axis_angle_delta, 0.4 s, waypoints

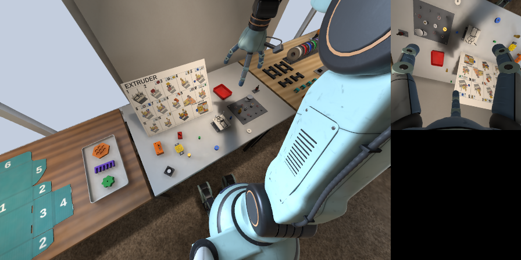R 438 -138 1101, 0 0 -100, 0 100 0, 142, tips 0 -82 147, 71 41 147, -71 41 147. Base. Head -17 61. Camera 38 190 1450, 46 -14 -88, -30 -95 0

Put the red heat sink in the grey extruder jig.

position: -0.7 1.1 -0.9; rotation: 0.00 0.00 -1.00 1.0; gripper: 12.6; thumb: 0.0 1.2 0.0; index: -1.0 -0.6 0.0; middle: 1.0 -0.6 0.0
